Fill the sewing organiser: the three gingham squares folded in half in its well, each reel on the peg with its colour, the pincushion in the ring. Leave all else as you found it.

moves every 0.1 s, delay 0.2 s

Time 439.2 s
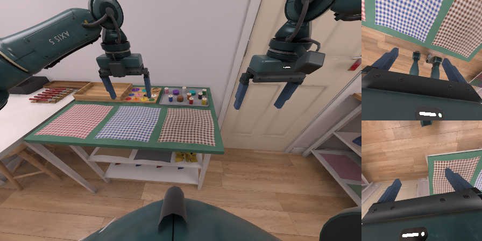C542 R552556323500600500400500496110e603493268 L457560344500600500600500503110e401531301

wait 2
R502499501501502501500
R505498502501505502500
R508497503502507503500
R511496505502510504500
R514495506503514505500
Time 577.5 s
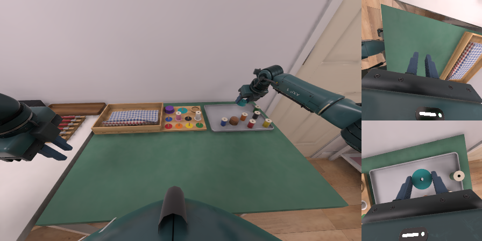C541 R581588394497587550600500506047e606547296 L417571300500599514496486599018e363535242

R463501500500497500500e488497510
R462501500500496500500
R463500500500496500500
R463500500500497500500
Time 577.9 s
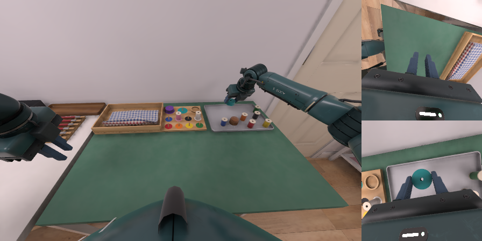C541 R565588394495587550599500511047e601546300 L417571300500599515496485599018e363535242

R463500500501497500500
R462501499500497500500
R462501499500497500500
R463500500500497500500
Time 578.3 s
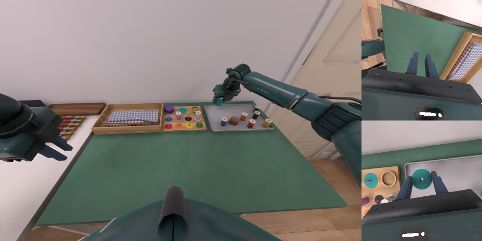C541 R548589394492586550599500516047e595546304 L417572300500599514496486599018e363535242

R463500500500496500500
R463500500500496500500
R464500500500497500500
R463500500501497500500
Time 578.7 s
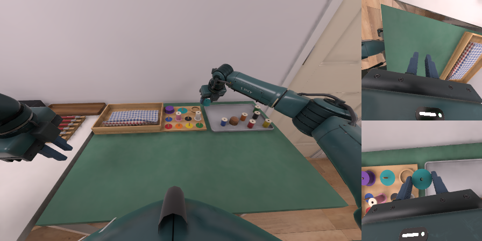C541 R531589394489587549598500521047e585547309 L417572300499599514496486599018e363535242

R463500500501497500500
R463500500500497500500
R463500500500497500500
R466501499500497500500
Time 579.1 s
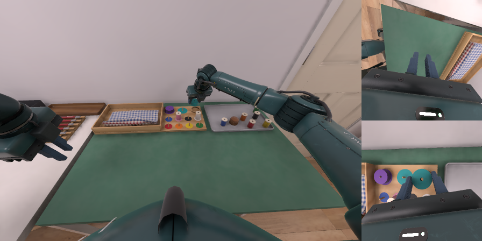C541 R515589394487587548597500526047e574547313 L417572300499599514496486599018e363535242

R471503499500497500500
R484508500
R493512500
R499509500
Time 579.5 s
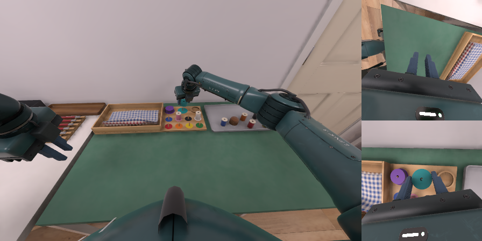C541 R501590394485587548595500530047e563546315 L417572300500599514496485599018e363535242

hold
hold
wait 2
R500501501
R501502501
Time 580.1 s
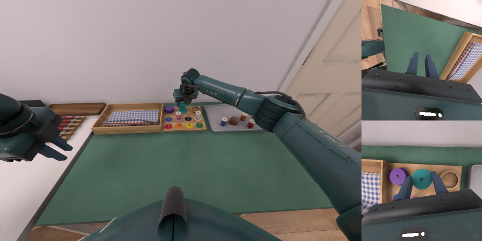C541 R500593394485587548595500530047e561548315 L417572300500599514496486599018e363535242

R501503500
R500504500
R500505500
R500505500
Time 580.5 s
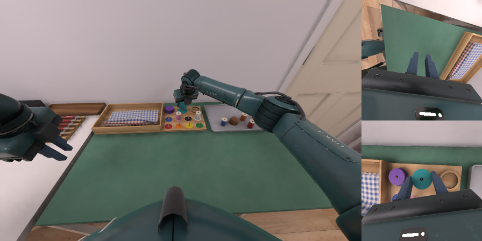C541 R501594394485587548595500530047e561548315 L417572300500599514496486599018e363535242

R500505500
R500505500
R500505500
R500505500
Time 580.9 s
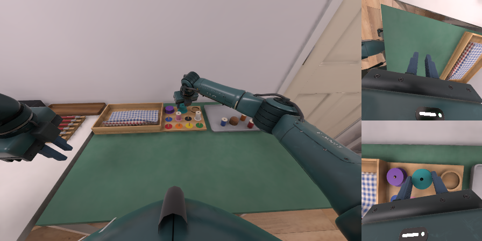C541 R500597394485587548595500530047e561549315 L417572300500599514496486599018e363535242

R500505500
R500505500
R500504500
R500503500
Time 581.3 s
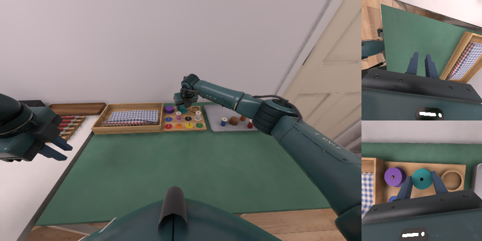C541 R501599394485587548595500530047e561550315 L417572300500599514496486599018e363535242

R500503500
hold
hold
hold
